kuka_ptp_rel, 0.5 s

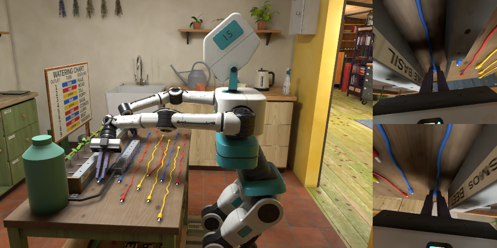R joints 94 13 -116 42 72 -99 -60, 621 -367 25, -3 -71 -70, 100 -5 0, 12. L joints 91 -3 -117 27 75 -101 -63, 632 267 25, 0 71 -71, -100 0 0, 12. Torso joints 235. Base. Camera 242 1375 570, 3 -96 -27, -100 -4 1

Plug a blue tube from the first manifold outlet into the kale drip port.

R: PTP_REL {A1 8.87, A2 6.98, A3 6.03, A4 9.82, A5 7.26, A6 -3.76, A7 4.25}
R: GRIP(0.0)
L: PTP_REL {A1 11.21, A2 14.00, A3 6.36, A4 20.20, A5 6.67, A6 -2.09, A7 9.22}
L: GRIP(0.0)
SET_torso({t1 -1.2})
